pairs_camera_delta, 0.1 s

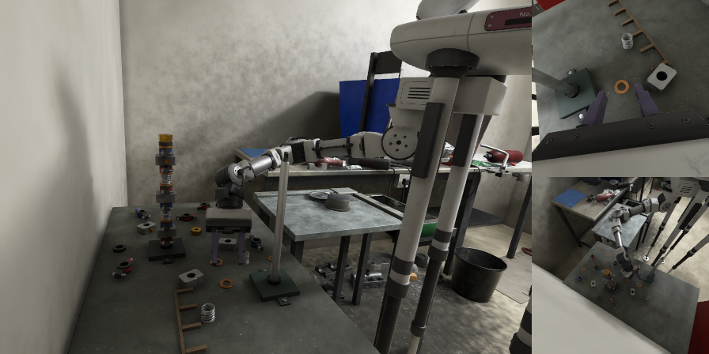R -89 192 678, 4 86 -51, -99 -3 -13, 49. Base. Camera 1167, 8 -97 -25

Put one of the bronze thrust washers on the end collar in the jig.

position x=+0 y=+20 z=-11 rotation rx=+0.4 ry=+0.0 rz=+0.4 | base forward=+0 left=+0 turn_left=+0.0
